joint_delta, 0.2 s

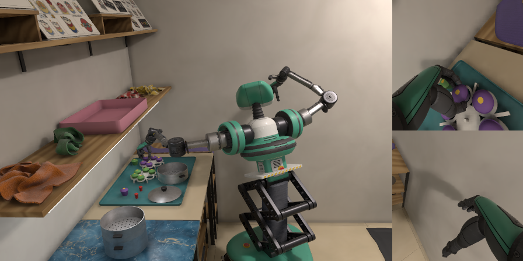R joints 46 110 19 117 111 -87 32, 418 -325 344, 1 0 -100, 100 0 1, 96, tips 15 -12 123, 21 106 124, 4 106 125, -13 107 122, -28 104 102. L joints 93 78 -73 78 60 -64 46, 607 590 45, 0 1 -100, -76 -66 0, 37, tips 15 -19 124, 24 -72 126, 6 -71 125, -10 -41 56, -22 -41 52. Torso joints 105. Base. Camera -1439 1052 885, 88 -36 -31, -41 -91 -8

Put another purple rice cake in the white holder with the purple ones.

L492499497501497509507485t500496500i500502500m500502500r500500501l501501501 B500500500
